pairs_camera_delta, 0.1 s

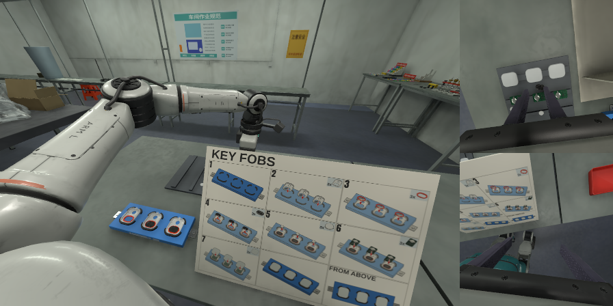R 291 157 109, 0 82 57, 85 30 -43, 128. L 67 66 585, 0 83 56, -26 54 -80, 40. Base. Camera 1264, 0 -82 -57

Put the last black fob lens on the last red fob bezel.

R: position x=+1 y=+0 z=+1 | L: position x=+1 y=+0 z=+1 | base forward=-1 left=+0 turn_left=+0.0
